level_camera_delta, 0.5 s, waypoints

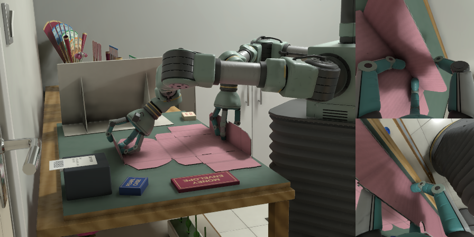R 148 409 1494, -9 99 -6, 68 1 -73, 29, tips 0 -34 145, 0 -1 137, -28 16 148. L -213 406 1372, -73 65 -20, -63 -76 -17, 43, tips 0 29 133, 26 -15 133, -26 -14 133. Base. Camera 439, -1 23 97, 100 4 0

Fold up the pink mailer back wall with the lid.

R499510503503501499498t500503499i495499497m502490500 L518446505511499461501t500499499i500499500m500499501 B500500500
